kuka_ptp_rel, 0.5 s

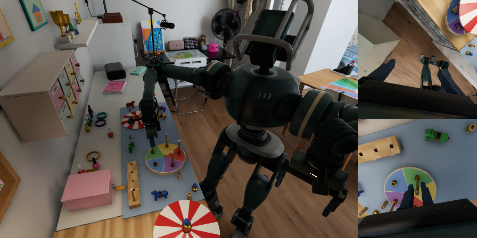R joints 99 69 -107 118 -91 80 -102, 390 -304 101, 0 0 -100, -50 -87 0, 19. L joints -16 120 30 122 -60 84 -137, 344 303 268, 0 0 -100, 0 -100 0, 110. Torso joints 420. Base. Camera 795 296 744, -57 -58 -58, -71 70 -1

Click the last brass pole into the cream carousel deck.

R: PTP_REL {A1 3.53, A2 -0.09, A3 3.39, A4 -0.16, A5 4.28, A6 5.35, A7 -0.33}
R: GRIP(25.9)
